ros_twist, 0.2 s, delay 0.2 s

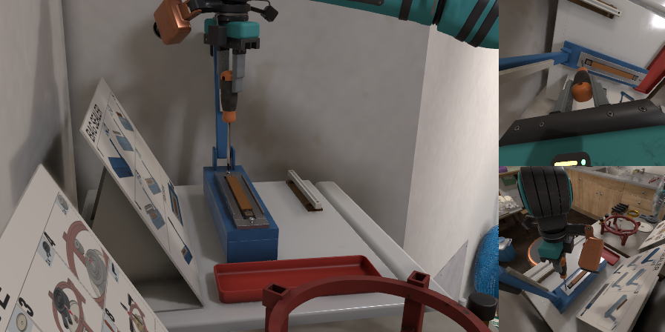R 646 -434 256, -1 -3 -100, -38 92 -3, 31. Camera 975 570 429, -33 -89 -31, -94 34 2

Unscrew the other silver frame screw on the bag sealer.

twist: {linear: {x: 0.002, y: 0.006, z: 0.000}, angular: {x: 0.00, y: -0.08, z: -2.03}}
gripper: {position: 0.022}
